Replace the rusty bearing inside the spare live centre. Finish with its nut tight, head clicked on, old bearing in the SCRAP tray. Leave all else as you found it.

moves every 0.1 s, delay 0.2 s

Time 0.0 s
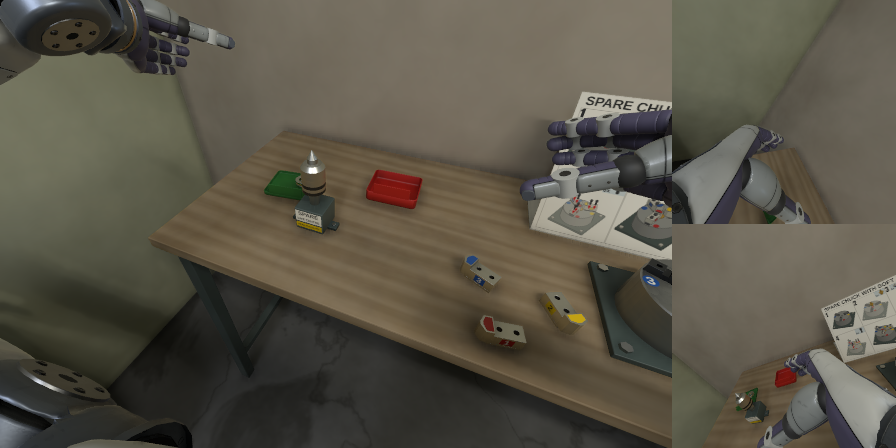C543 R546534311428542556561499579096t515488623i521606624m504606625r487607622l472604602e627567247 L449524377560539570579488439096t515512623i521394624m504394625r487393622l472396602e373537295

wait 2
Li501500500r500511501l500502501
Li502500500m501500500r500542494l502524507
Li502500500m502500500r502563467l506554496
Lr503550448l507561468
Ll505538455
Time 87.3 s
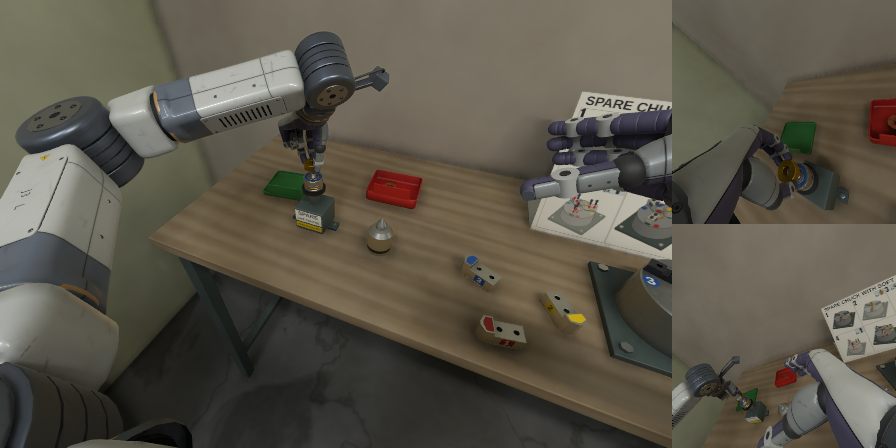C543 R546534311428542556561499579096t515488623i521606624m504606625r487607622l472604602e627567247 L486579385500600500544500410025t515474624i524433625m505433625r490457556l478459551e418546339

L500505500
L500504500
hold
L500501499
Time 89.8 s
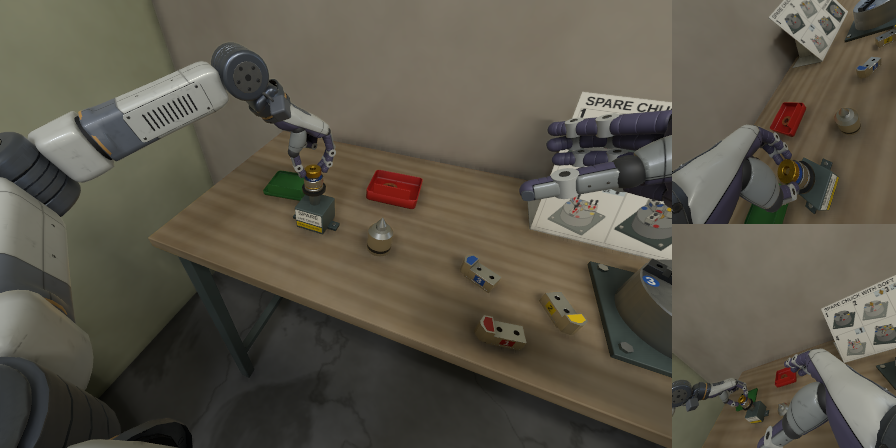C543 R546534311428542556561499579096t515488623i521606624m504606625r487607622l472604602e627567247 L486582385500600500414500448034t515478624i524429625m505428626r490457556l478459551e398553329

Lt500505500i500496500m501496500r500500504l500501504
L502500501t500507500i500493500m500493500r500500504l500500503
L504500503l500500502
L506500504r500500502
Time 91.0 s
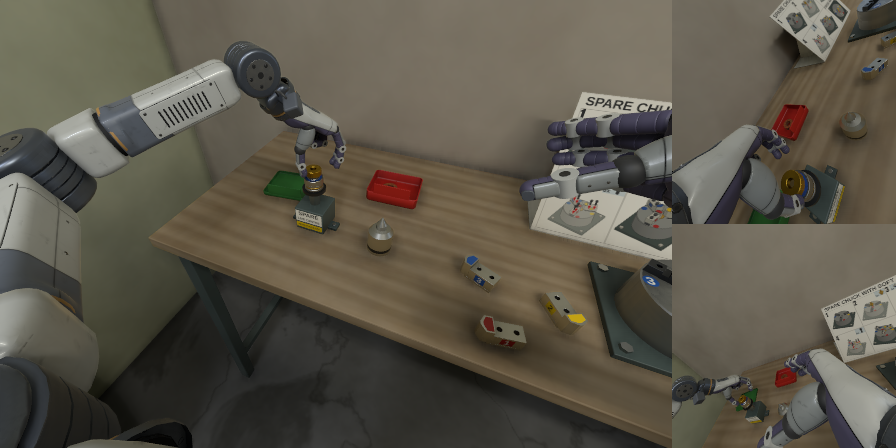C543 R546534311428542556561499579096t515488623i521606624m504606625r487607622l472604602e627567247 L490582387500600500414500448059t515493624i524419625m506418626r490460566l479461560e403553332

Lt500491500
Lt500490500
Lt500489500
Lt500488499
Lt500488499
Lt500487499
L502500505t499487499
L502500511t499486499
L504500515t499485499
L509500515t499483499
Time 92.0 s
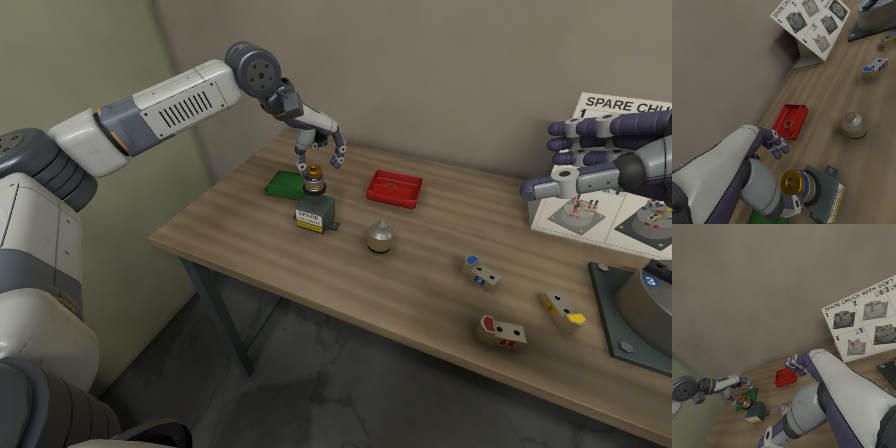C543 R546534311429542556561499579096t515488623i521606624m504606625r487607622l472604602e627567247 L490582388500600500414500448059t516492624i524419625m506418626r490460566l479461560e403553332

L514500510t503483499
L517500504
L517500497t507493500
L513500491t506500501
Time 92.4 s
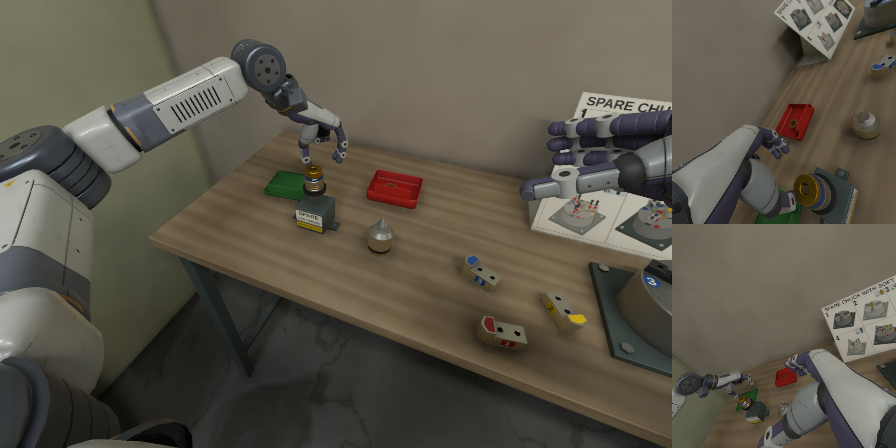C543 R546534311429542556561499579096t515488623i521606624m504606625r487607622l472604602e627567246 L492582393500600500414500448049t510482623i524419625m506418626r490460566l479461560e407553334

L507501488t502508501
L501501487t499511501
L496501486t499512501
L490501488t499514501
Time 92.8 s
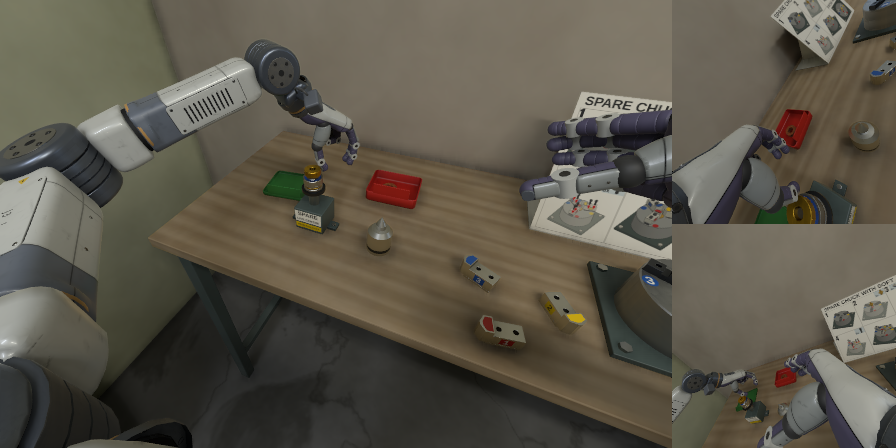C543 R546534311428542556561499579096t515488623i521606624m504606625r487607622l472604602e627567247 L497582391500600501414500448043t516477624i524419625m506418626r490460566l479461560e409553335

L485501494t498516501
L482502501t495516500
L483502507t493513499
L487502513t490508499
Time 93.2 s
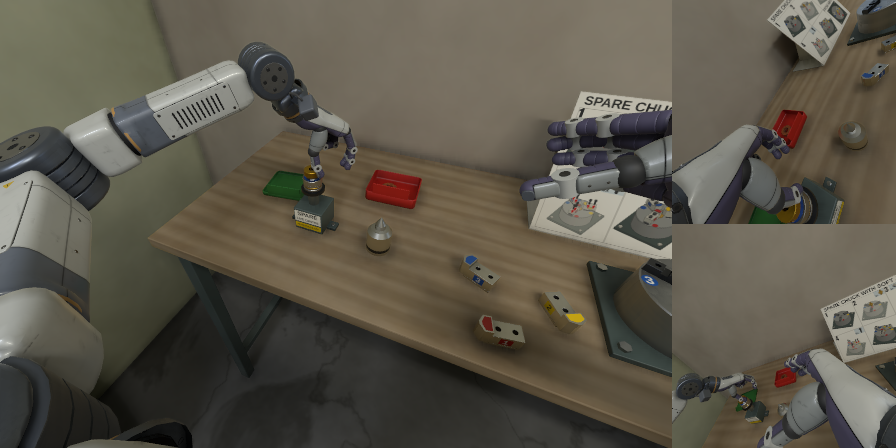C543 R546534311428541556561499579096t515488623i521606624m504606625r487607622l472604602e626567247 L495582386500600500414500448050t520483625i524419625m506418626r490460566l479461560e405553334

L494501516t491502499
L502500516t494497500e509496505
L508500512t497495500
L512500507t500493501
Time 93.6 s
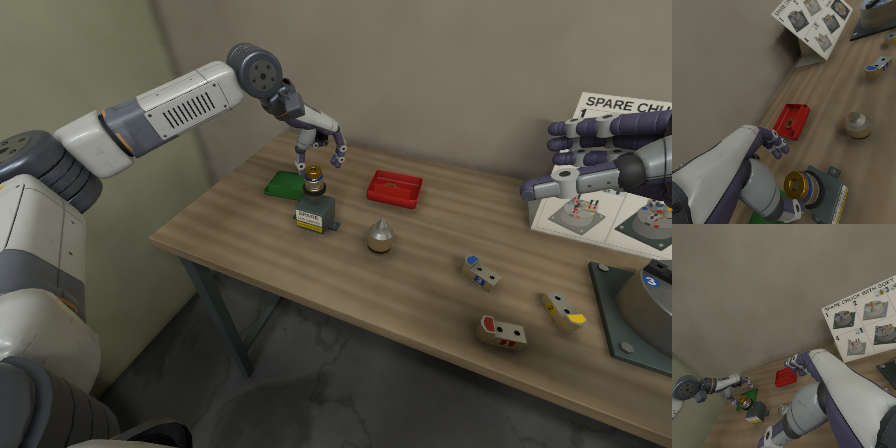C543 R546534311428542556561499579096t515488623i521606624m504606625r487607622l472604602e627567247 L490583390500600500415500448064t513498624i524419625m506418626r490460566l479461560e404554332

L514500502t502491501
L515500496t505489501
L513500490t509489501
L510501484t513491501
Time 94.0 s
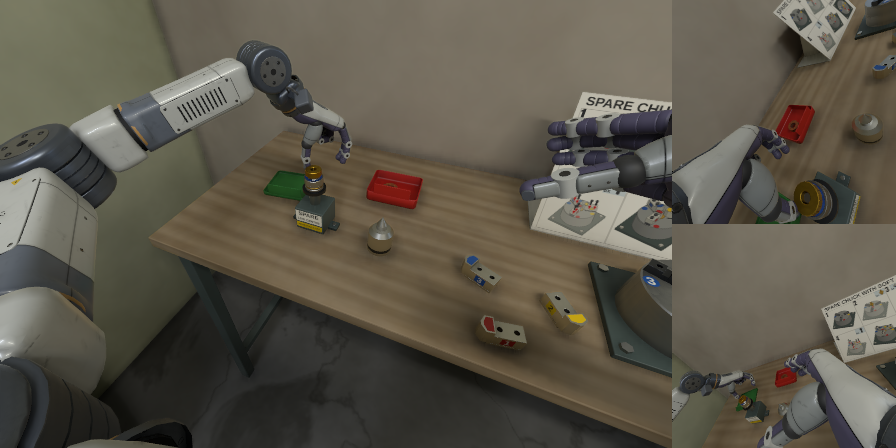C543 R546534311429542556561499579096t515488623i521606624m504606625r487607622l472604602e627567247 L494583393500600500414500448062t506496623i524419625m506418626r490460566l479461560e408553335

L503501481t516497501
L495502483t515505501
L487502489t509508501
L483502495t504510501
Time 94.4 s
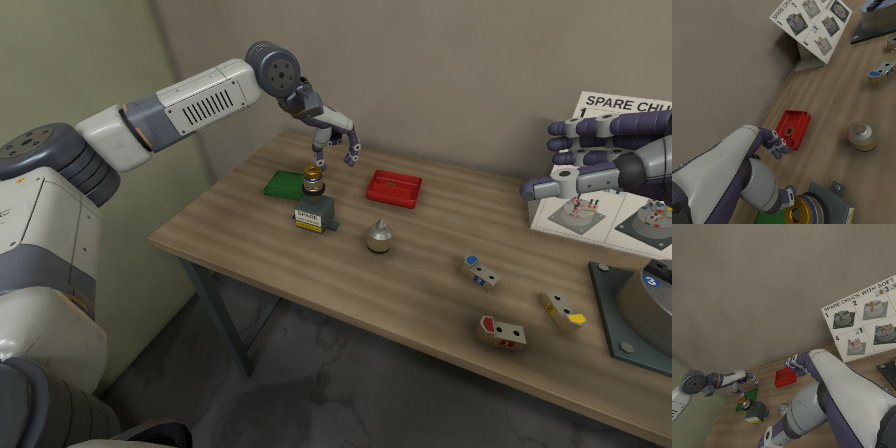C543 R546534311428542556561499579096t515488623i521606624m504606625r487607622l472604602e626567246 L497583389500600501414500449044t513478623i524419625m506418626r490460566l479461560e408552335

L484502502t499511501
L486502508t496510500
L490502512t494508500
L495502516t489504500
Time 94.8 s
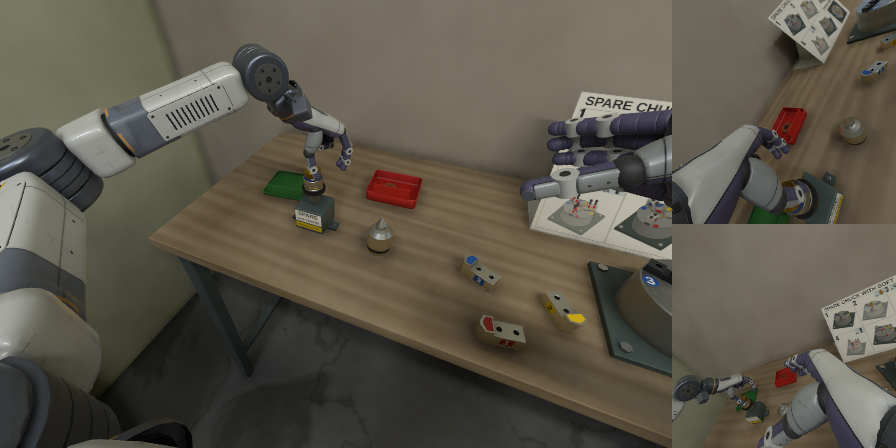C543 R546534311428542556561499579096t515488623i521606624m504606625r487607622l472604602e627567247 L493583386500600500414501448051t526485624i524419625m506418626r490460566l479461560e404553332

L502502517t487498500
L509501514t487492500
L515501508t490487500
L518501501t497487500
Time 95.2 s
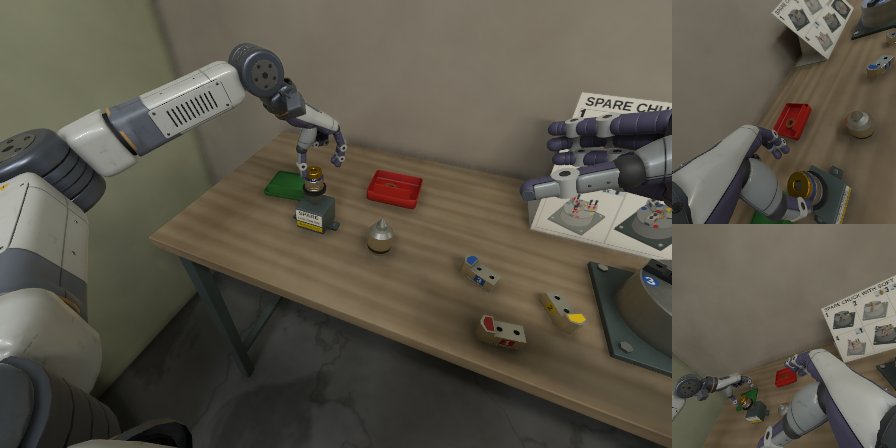C543 R546534311429542556561499579096t515488623i521606624m504606625r487607622l472604602e627567247 L491583391500600500415500448067t521501624i524419625m506418626r490460566l479461560e405553334

L516500494t503487501
L512500487t508489501
L506501484t512494501e495497497
L499501483t513500501
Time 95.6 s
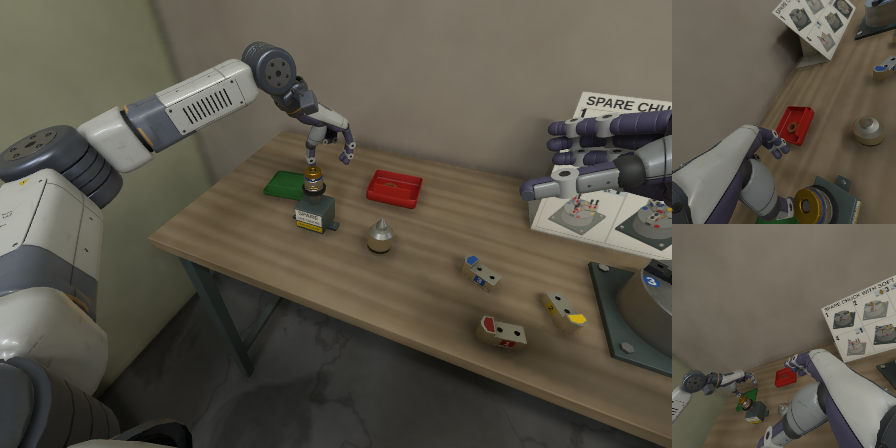C543 R546534311428542556561499579096t515488623i521606624m504606625r487607622l472604602e627567246 L496583393500600500414500449055t504488623i524419625m506418626r490460566l479461560e409553335

L491501486t511505501
L486502490t507509501
L483503497t503512501
L483503504t498514501
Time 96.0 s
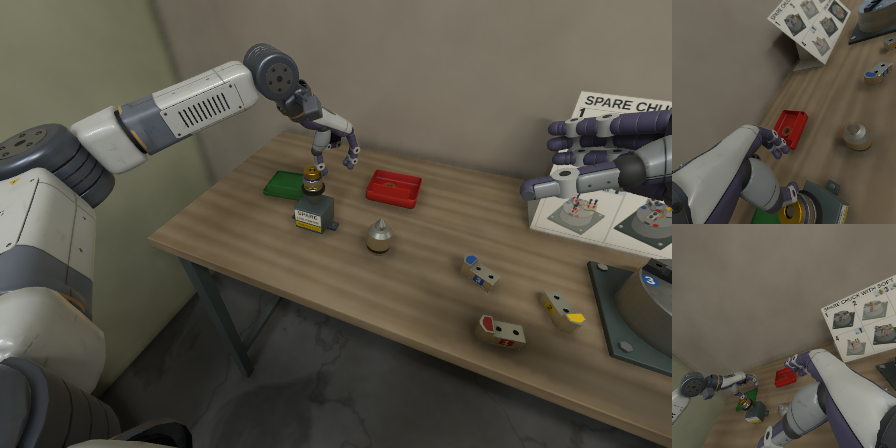C543 R546534311428542556561499579096t515488623i521606624m504606625r487607622l472604602e626567247 L496583387500600501414501449043t517477623i524419625m506418626r490460566l479461560e406552334

L486502507t494513501
Lt492510501
Lt491504500
Lt489499500
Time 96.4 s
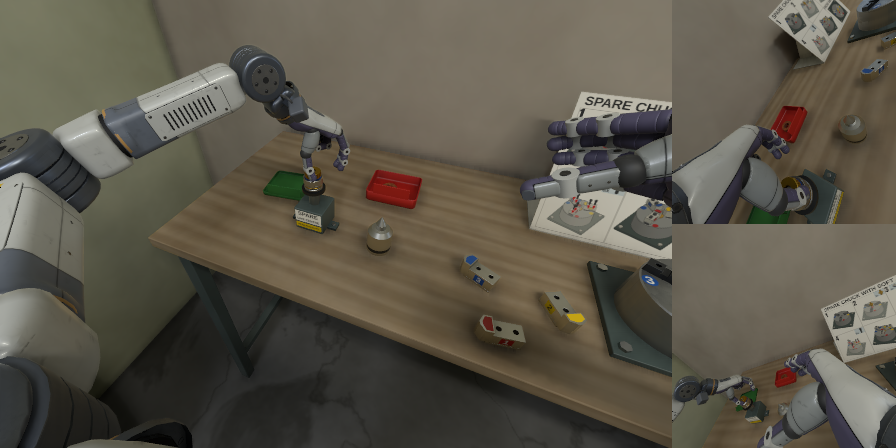C543 R546534311428542556561499579096t515488623i521606624m504606625r487607622l472604602e627567247 L491583387500600500414500448056t526490624i524419625m506418626r490460566l479461560e403553332

Lt489497499
Lt490494499
L499501501t492492499
Lt495491500
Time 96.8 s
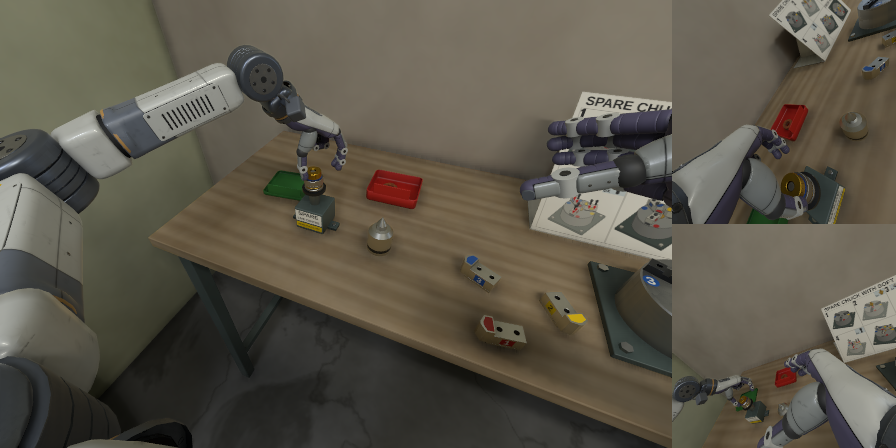C543 R546534311428542556561499579096t515488623i521606624m504606625r487607622l472604602e627567247 L491583388500600500414500448063t517496624i524419625m506418626r490460566l479461560e403553332

Lt497490500
Lt499489500
Lt500488500
L500500505t501487500
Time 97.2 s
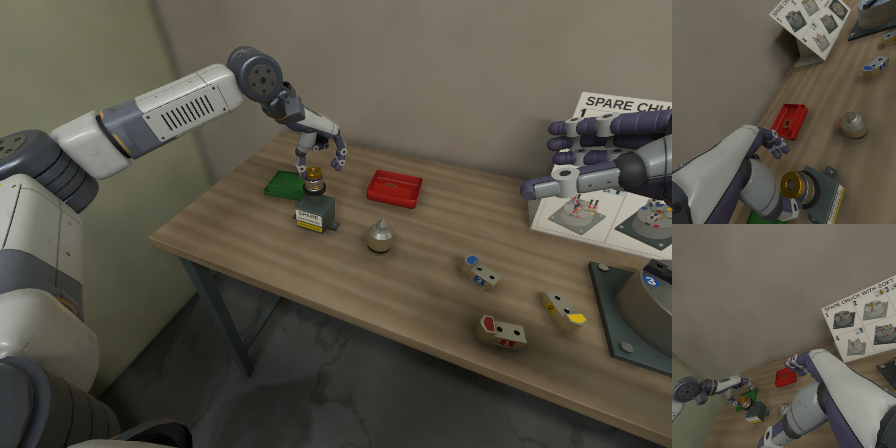C543 R546534311428542556561499579096t515488623i521606624m504606625r487607622l472604602e627567247 L491584388500600500414500448061t511495624i524419625m506418626r490460566l479461560e403553332

L499500510t502486500
L502500513t502486500
L507500513t503486500
L512500509t505486500
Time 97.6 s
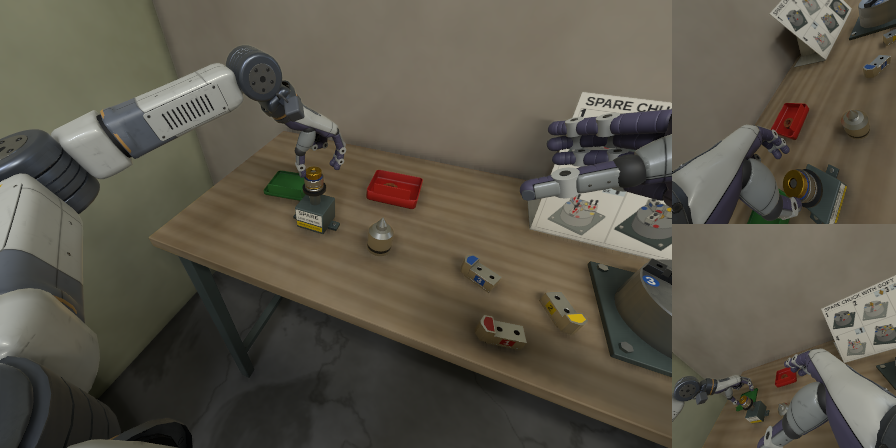C543 R546534311429542556561499579096t515488623i521606624m504606625r487607622l472604602e627567247 L490584389500600500415500448059t511493624i524419625m506418626r490460566l479461560e403553332

L515500505t507489499
L516500499t508493499
L514500493t508497500
L510500489t507502501
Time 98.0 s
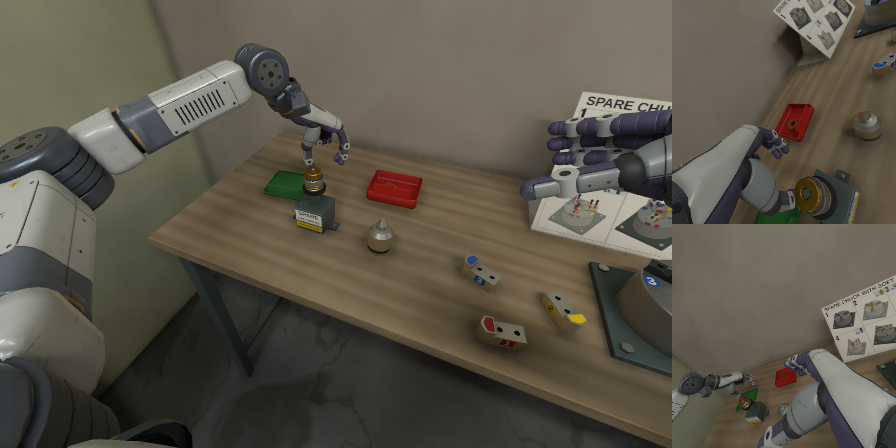C543 R546534311429542556561499579096t515488623i521606624m504606625r487607622l472604602e627567246 L493584393500600500414500448048t510481624i524419625m506418626r490460566l479461560e408553334

L505500487t506506501
L499501487t503508501
L495501487t502510501
L490501490t499511501
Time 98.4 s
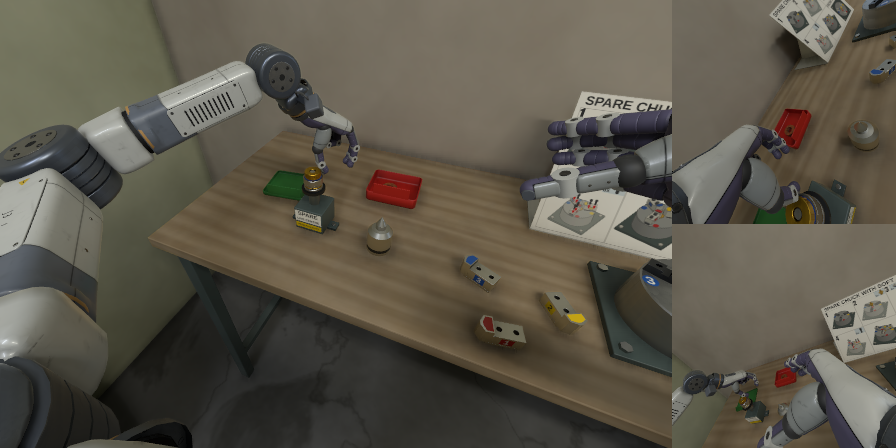C543 R546534311428542556561499579096t515488623i521606624m504606625r487607622l472604602e627567247 L497584390500600500414500448043t518477624i524419625m506418626r490460566l479461560e409553335

L486501495t497512501
L482501499t495511500e486497491
L477501501t493507500i500502500m500502500
L479500501t491504500
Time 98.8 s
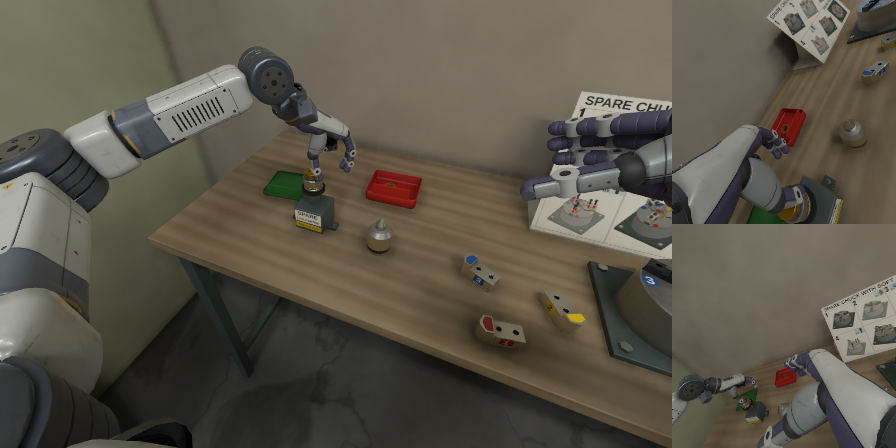C543 R546534311428542556561499579096t515488623i521606624m504606625r487607622l472604602e627567247 L494584386500600500414500448051t522485625i524419625m506418626r490460566l479461560e405554333

L487500500t493502499
L494500498t499496500i500502500m500503500
L496500497t501494500i500503500m500504500
L497500497500489500500i500504500m500504499
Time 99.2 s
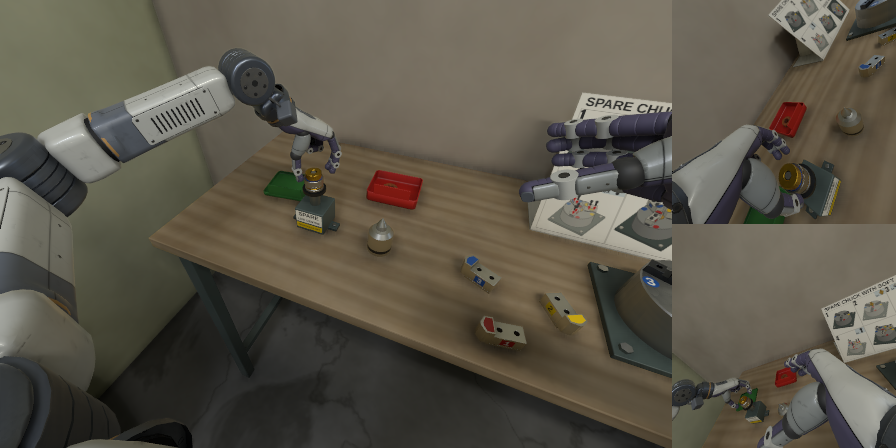C543 R546534311429542556561499579096t515488623i521606624m504606625r487607622l472604602e627567246 L487584386500600500415501448056t514492624i524421625m506420626r490460566l479461560e400553330

L498500499500471500500t501495500m500503500
L499500500500459500500t500495500
L500500500500455500500t500499500
L501499500500455500500t501493499i499504500m500504499r500500499l500500499
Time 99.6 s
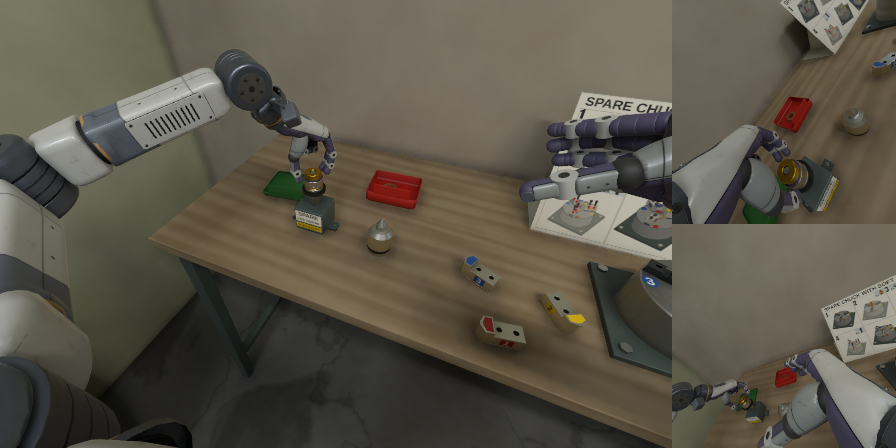C543 R546534311428542556561499579096t515488623i521606624m504606625r487607622l472604602e627567246 L486584385500600500426500433046t515486624i524424625m506424625r490460566l479461560e398553328

L501499500500455500500t500499500i500501500m500501500r499500500e522492514
L501500500500454500500t500499500m500499500
L501500500500455500500i500498500r500500501
L501500500500466501500
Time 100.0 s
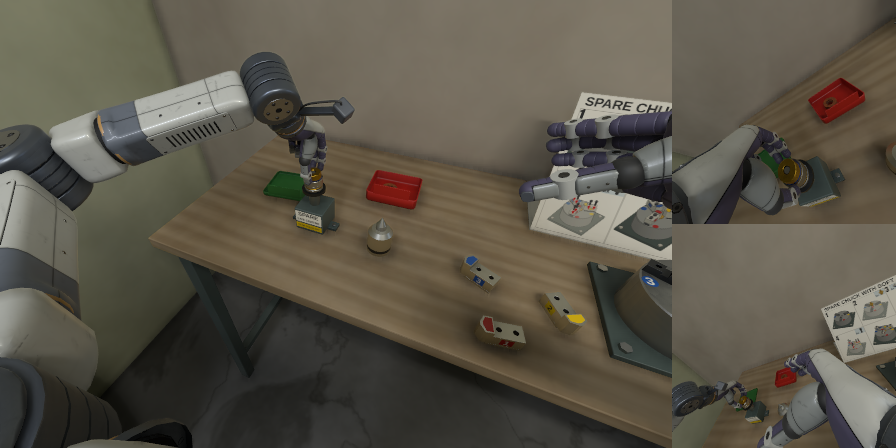C543 R546534311428542556561499579096t515488623i521606624m504606625r487607622l472604602e627567247 L486584385500600500481500402038t515480624i524427625m506427625r490460565l479461559e403551332

L500500500500484501500
Ll500500501
Lt500499500i500501500m500501500
Lt500495500i500505500m500505500
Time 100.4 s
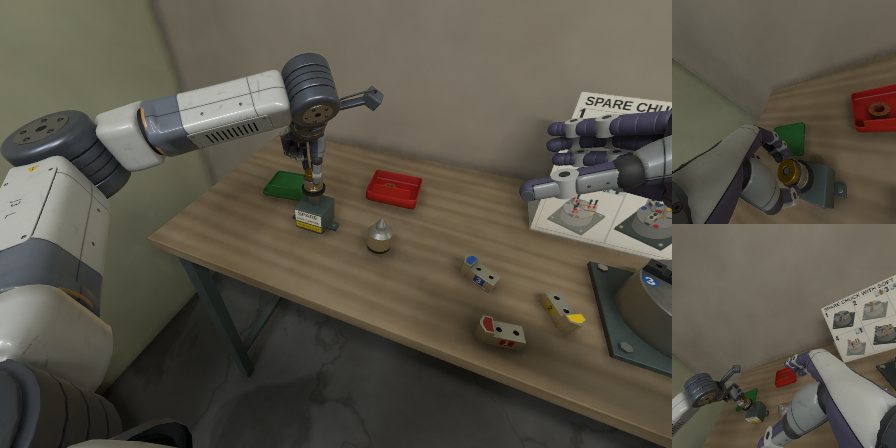C543 R546534311428542556561499579096t515488623i521606624m504606625r487607622l472604602e627567246 L486584385500600501528501404041t515481624i524425625m506425625r490460566l479461559e413549337

hold
Lt500495500i500505500m500505500
Lt500496500i500505500m500505500
L500500500t500496500i500505500m500505500
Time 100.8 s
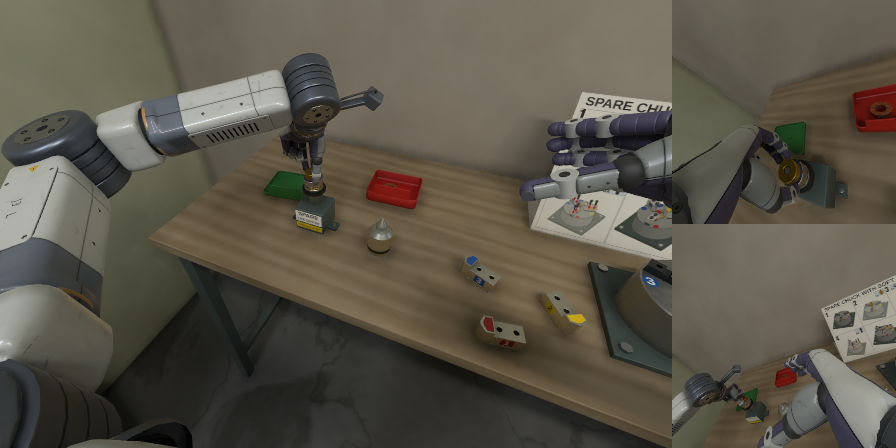C543 R546534311428542556561499579096t515488623i521606624m504606625r487607622l472604602e627567247 L486584385500600501528501404034t515478624i524429625m506429625r490460566l479461560e413549337

Lt500499500i500501500m500501500
Lt501482495i499508497m500508496r500499498l500499498
Lt503466486i498516494m500516492r500500497l501500497
Lt505456479i497522492m499521490r500500497l501500497
Lt505458480r500500497l501499497
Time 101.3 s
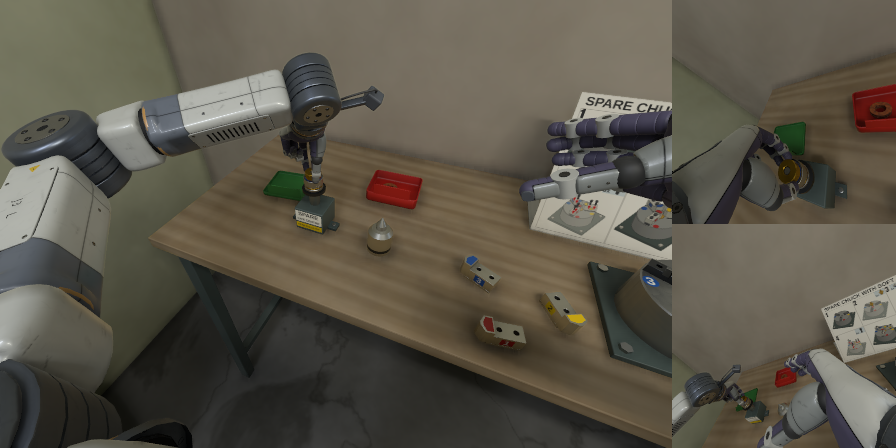C543 R546534311428542556561499579096t515488623i521606624m504606625r487607622l472604602e627567247 L486584385500600501527501404027t515475624i524433625m506432625r490460566l478461560e413549337

Lt505458480i497522492m500521491r500500497l501499497
Li497523492r500500497
Lr500500497l500500498
hold
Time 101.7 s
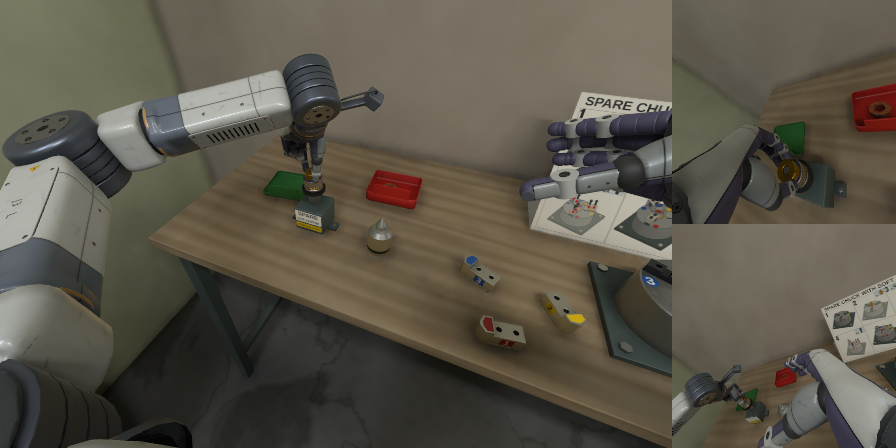C543 R546534311428542556561499579096t515488623i521606624m504606625r487607622l472604602e627567247 L486584385500600501527501404024t515473624i524433625m505433625r490460562l479460555e413549337

Lt506458479i496522492r500499497l500500498
L500500500500501500500
L500500500499508500500
L500500501499515500500m498522490r499499498l500499499e488498494
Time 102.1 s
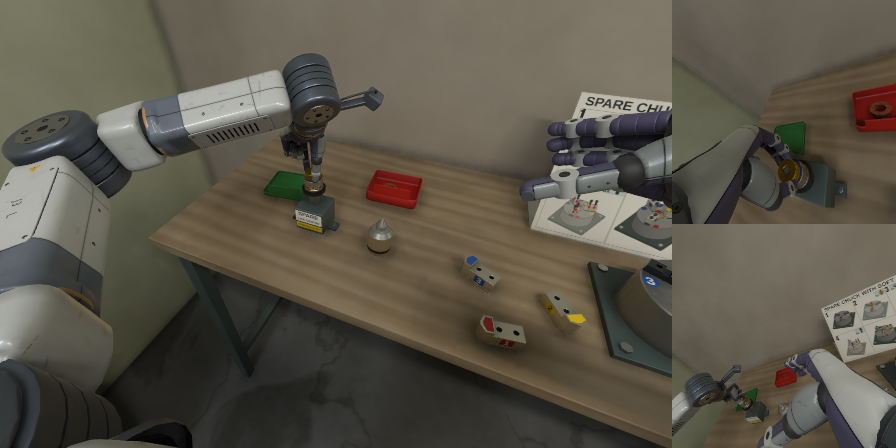C543 R546534311428542556561499579096t515488623i521606624m504606625r487607622l472604602e627567247 L486584385500600501528501404024t515473624i525434625m507433625r490460559l479460553e413549337

L500500501500519500500
L500500500501519500500
L500500500500518500500r500498499l500499499
L500500500500519500500
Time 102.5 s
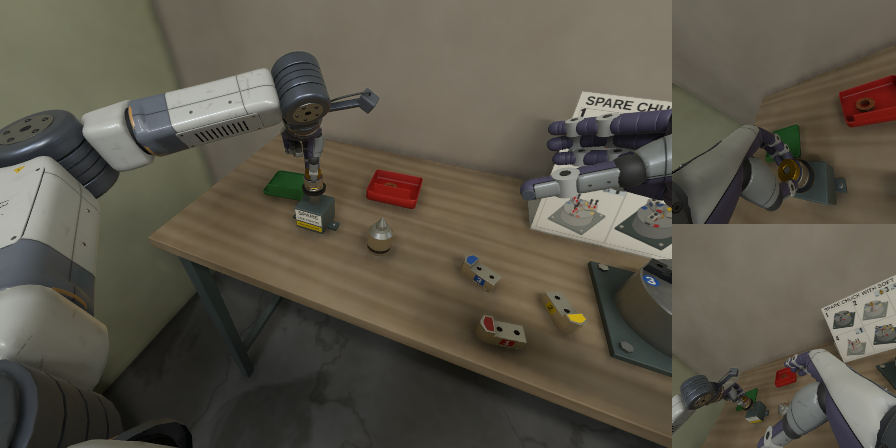C543 R546534311428542556561499579096t515488623i521606624m504606625r487607622l472604602e627567247 L486584385500600500510500400024t515473624i525434625m507433625r490459556l479459552e410549335

L500500500500519500500
L500500500500518499500
L501500501500518499500
L501500500500519500500
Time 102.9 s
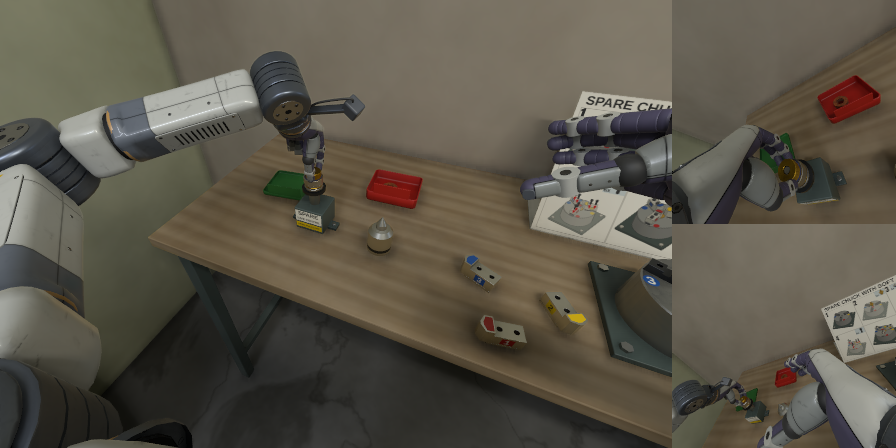C543 R546534311428542556561499579096t515488623i521606624m504606625r487607622l472604602e627567247 L486584385499600501483500402024t515473624i525434625m507433625r490457556l478458551e404550332

L501500500500519500500
L501500500499519500500
L501500500500519500500e493499495
L501500499500518500500
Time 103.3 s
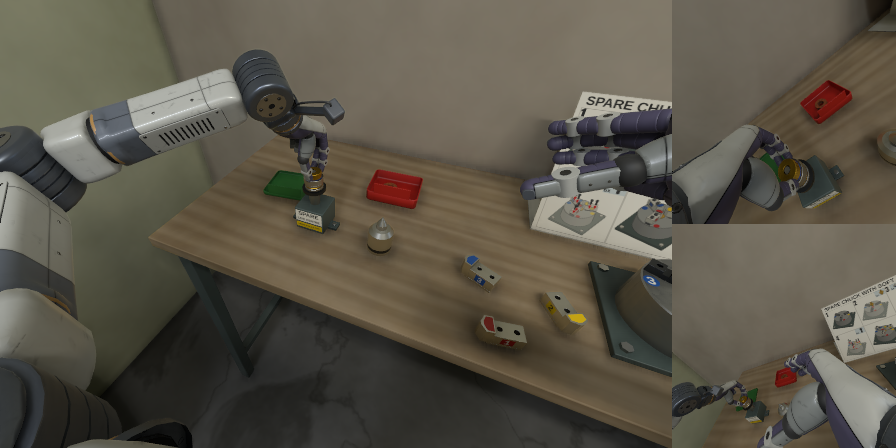C543 R546534311428542556561499579096t515488623i521606624m504606625r487607622l472604602e627567247 L486584385500600501457501410024t517473624i524434625m507434625r490457556l478458551e400551330

L501500499500513500500
L502500499500509500500
L502500499500507500500t500458479i497523491m499519491
L502500499499506500500
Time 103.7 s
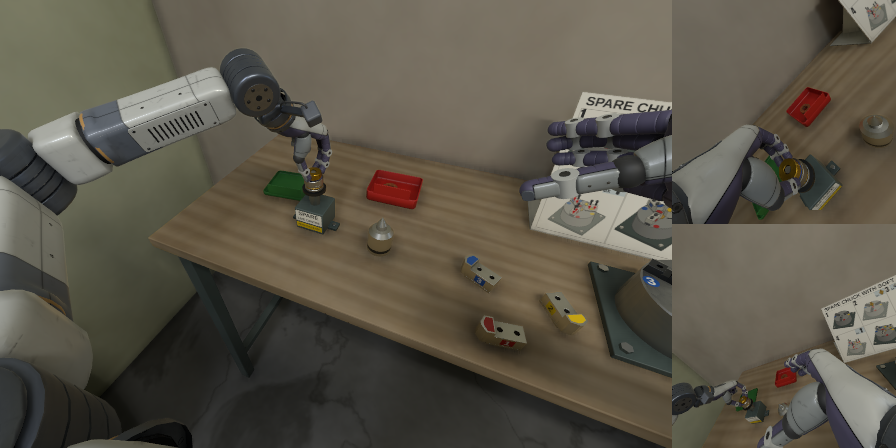C543 R546534311428542556561499579096t515488623i521606624m504606625r487607622l472604602e627567246 L486584385500600500437500422024t520473624i524433625m506435625r490457556l478458551e398552328

L502500499499507500500
L502500498500507500500t498458479
L502500498500507500500
L502500498500507500500
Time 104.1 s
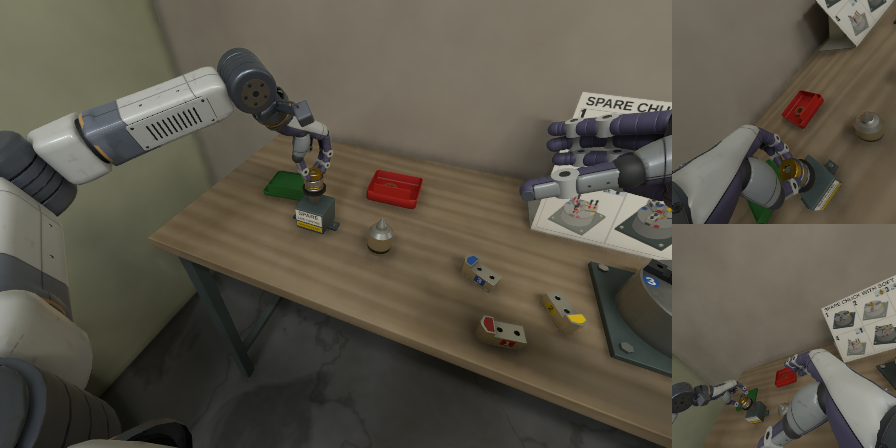C543 R546534311428542556561499579096t515488623i521606624m504606625r487607622l472604602e627567246 L486584385500600500430500428024t521473624i524433625m506435625r490457556l478458551e398552328

L502500498500507500500
L502500499500507500500t497458479
L502500498499506500500
L501500499500499500500
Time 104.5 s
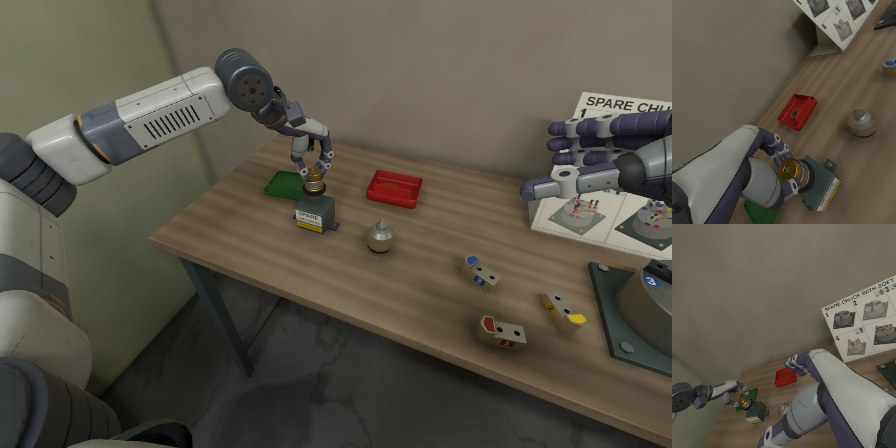C543 R546534311428542556561499579096t515488623i521606624m504606625r487607622l472604602e627567246 L486584385500600501424501435024t520473624i524433625m506435625r490457556l478458551e398553328

hold
hold
L501500500t496458479
hold
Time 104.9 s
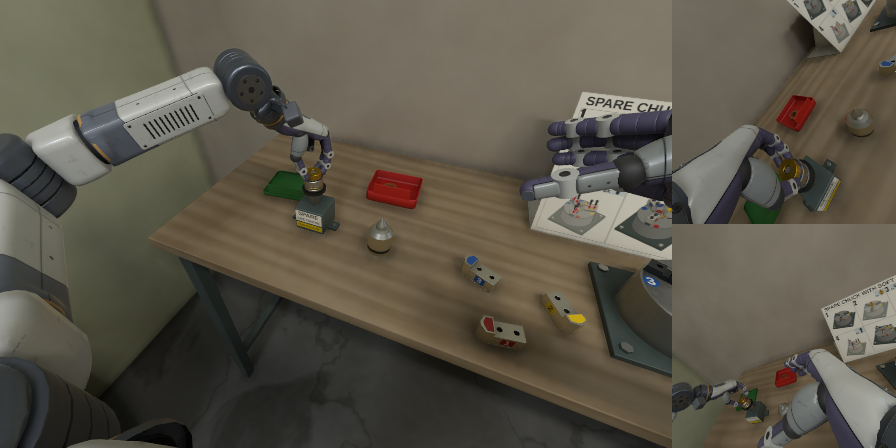C543 R546534311428542556561499579096t515488623i521606624m504606625r487607622l472604602e627567247 L486584385501600501424501436024t520473624i524433625m506435625r490457556l478458551e398553328

Lt496467487i497517494m500514494
Lt498488497i499506498m500505498
Lt500501500i500499500m500499500
Lt500503500i501497500m500497500
Lt500504500i500495500m500495500
Lt497508500i500491500m500490500r500502504l500502504
Lt496507500i500495500m501493500r500501504l500501503
